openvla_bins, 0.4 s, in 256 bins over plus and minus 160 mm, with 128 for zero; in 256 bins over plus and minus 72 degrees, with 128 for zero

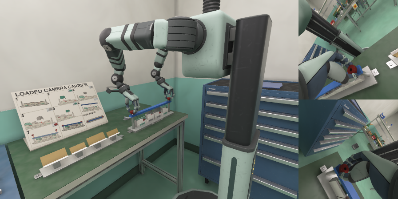R 144 -13 1087, 4 97 25, 89 8 -45, 23, tips 13 20 105, 20 56 106, 6 56 106, -8 36 47. L -95 64 835, 4 97 25, -88 -8 46, 23, tips 13 -20 105, 19 -55 106, 6 -56 105, -8 -36 47. Base. Camera 391, -4 -97 -25

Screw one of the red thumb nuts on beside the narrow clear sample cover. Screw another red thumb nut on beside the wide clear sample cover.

127 129 128 129 158 136 24 128 128 128 128 128 128 128 128 128 128 128 128 128 130 128 129 159 136 26 128 128 128 128 128 128 128 128 128 128 128 128 128 128 128
